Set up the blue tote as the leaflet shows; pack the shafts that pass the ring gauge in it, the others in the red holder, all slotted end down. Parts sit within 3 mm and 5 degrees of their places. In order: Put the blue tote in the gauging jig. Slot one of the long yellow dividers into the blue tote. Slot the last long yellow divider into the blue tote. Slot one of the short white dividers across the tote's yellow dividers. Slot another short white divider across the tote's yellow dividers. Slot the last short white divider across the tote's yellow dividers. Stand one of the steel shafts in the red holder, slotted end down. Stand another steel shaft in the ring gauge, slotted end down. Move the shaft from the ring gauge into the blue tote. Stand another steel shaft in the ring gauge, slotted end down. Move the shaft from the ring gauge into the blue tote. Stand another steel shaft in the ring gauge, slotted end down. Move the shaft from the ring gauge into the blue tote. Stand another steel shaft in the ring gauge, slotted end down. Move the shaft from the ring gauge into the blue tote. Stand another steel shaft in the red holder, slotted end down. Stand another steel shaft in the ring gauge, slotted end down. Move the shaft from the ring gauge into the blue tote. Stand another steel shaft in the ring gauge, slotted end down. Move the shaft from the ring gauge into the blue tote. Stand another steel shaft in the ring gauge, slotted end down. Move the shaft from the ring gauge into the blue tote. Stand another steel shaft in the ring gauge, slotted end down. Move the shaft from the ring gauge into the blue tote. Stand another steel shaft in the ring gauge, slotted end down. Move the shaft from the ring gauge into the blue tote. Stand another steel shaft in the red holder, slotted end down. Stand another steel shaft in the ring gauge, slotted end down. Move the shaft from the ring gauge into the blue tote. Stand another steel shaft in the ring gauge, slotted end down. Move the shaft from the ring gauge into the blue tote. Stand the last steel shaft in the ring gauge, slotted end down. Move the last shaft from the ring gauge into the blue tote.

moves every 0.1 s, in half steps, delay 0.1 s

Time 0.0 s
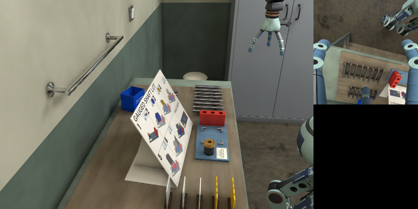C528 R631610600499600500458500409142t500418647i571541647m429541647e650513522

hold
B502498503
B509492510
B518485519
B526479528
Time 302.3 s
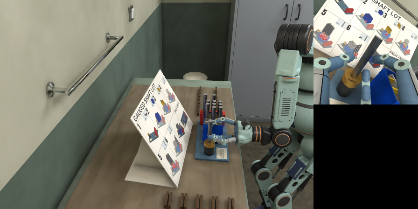C528 R548655489401504514514500599039t500467646i521513646m479513646e615569497

R520478500479478456500
R521486501476478448500
R520490503473480445500m499500500
R514490503472482444500
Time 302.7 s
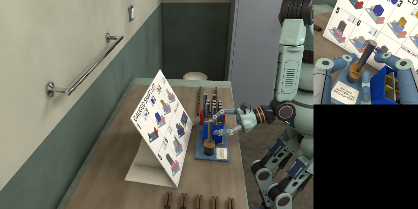C528 R553651488407536496501513599039t500472647i524514647m477514647e619547509

R507488501473484442500
R499484504477484443500
R492480506480486446500
R484478504487486448500
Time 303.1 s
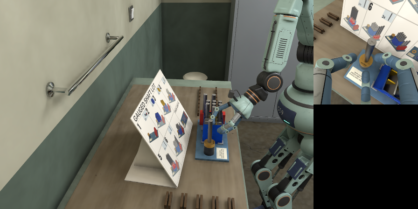C528 R554649488430567476499532595040t500472647i524514647m476514647e624530529

R477476503494484449500
R473474504503484452500
R472472503508482455500
R473472496520482458500
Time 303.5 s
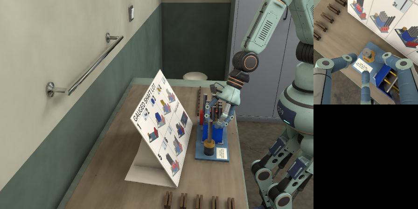C528 R551645489462587469500534594040t500472647i524514647m476514647e624525540

R477474492528482460500
R479480490535482465500
R483484489538484470500
R489494492532490479500
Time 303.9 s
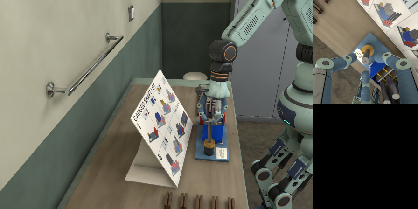C528 R547640488491599486494513599040t500472647i524514647m476514647e617531537

R493502493521494487500
R499504496511496494500
hold
hold
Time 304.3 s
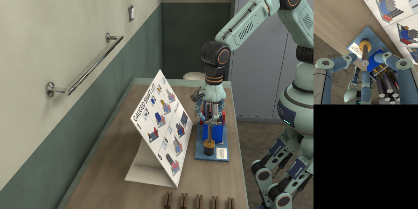C528 R546640487500600500490500600040t500472647i524514647m476514647e612538530

hold
R499504499t500505500i496497500m504498500
R499506496
Rt500505500i496497500m504498500
Rt500505500i495497500m504497500
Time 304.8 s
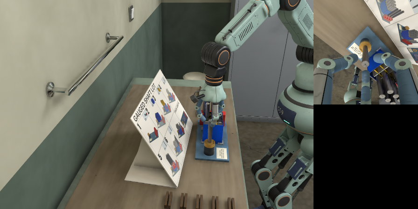C528 R546640487500600500490500600034t500475647i521513647m478513647e611539530

R500500500t500505500m504497500
Rt500505500i495497500m504497500
Rt500505500i495497500m505498500
Rt500505500i495497500m505498500
